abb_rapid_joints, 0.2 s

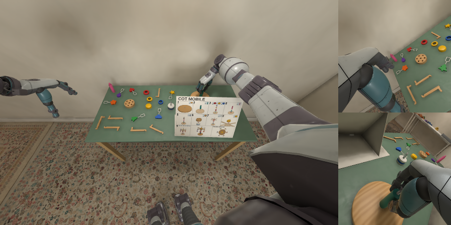R joints 70 42 -47 34 97 -92 -113, 728 -543 99, 0 1 -100, -7 100 1, 18, tips 22 42 153, 34 83 154, 9 77 154. L joints 59 66 -39 115 66 -68 17, 660 332 358, 1 0 -100, -92 39 0, 119, tips 22 14 152, 30 -130 154, 6 -130 154. Torso joints 529. Base. Head -20 54. Camera 146 -25 776, 55 -20 -81, -34 -94 0
T_ROB_R: MoveAbsJ [70.1,42.4,-47.0,33.7,96.9,-92.0,-112.6], vmax, fine, tool0;
T_ROB_R: g_MoveTo 18.4;
T_ROB_R: Set_thumb [21.9,41.6,152.6];
T_ROB_R: Set_index [33.5,83.4,154.4];
T_ROB_R: Set_middle [8.9,77.5,153.7];
T_ROB_L: MoveAbsJ [58.9,66.2,-38.9,114.6,66.5,-67.7,16.9], vmax, fine, tool0;
T_ROB_L: g_MoveTo 119.0;
T_ROB_L: Set_thumb [21.5,13.6,151.9];
T_ROB_L: Set_index [29.9,-129.6,153.6];
T_ROB_L: Set_middle [5.8,-130.2,154.5];
Set_torso [529.5];
Set_base [0.0,0.0,0.0];
Set_head [-19.9,54.1];

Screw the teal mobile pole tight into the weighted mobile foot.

T_ROB_R: MoveAbsJ [69.9,42.6,-47.1,34.3,96.8,-91.6,-111.7], vmax, fine, tool0;
T_ROB_R: g_MoveTo 3.7;
T_ROB_R: Set_thumb [22.2,50.3,150.4];
T_ROB_R: Set_index [32.9,78.2,153.3];
T_ROB_R: Set_middle [8.9,74.5,152.7];
T_ROB_L: MoveAbsJ [58.9,66.2,-38.8,114.6,66.5,-67.6,16.8], vmax, fine, tool0;
Set_base [0.1,-0.1,0.0];
